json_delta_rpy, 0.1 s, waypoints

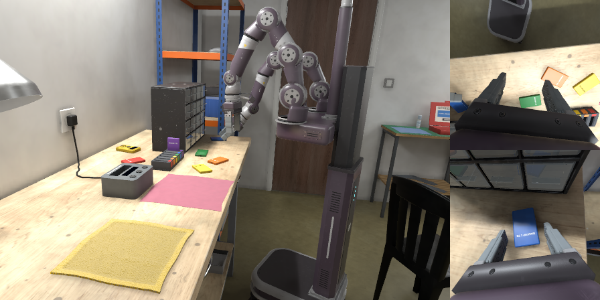R 506 24 177, 52 47 -72, 67 -74 -1, 76. L 304 253 280, -8 0 -100, -12 99 0, 76. Base. Camera -395 1427 562, 51 -82 -27, -84 -54 4

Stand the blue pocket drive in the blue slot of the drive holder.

{"right": {"position": {"x": -1.4, "y": -0.5, "z": -12.4}, "rotation": {"roll": 0.0, "pitch": -0.2, "yaw": -0.5}}, "left": {"position": {"x": -1.8, "y": -0.3, "z": 0.6}, "rotation": {"roll": -0.3, "pitch": 0.1, "yaw": -0.3}}}
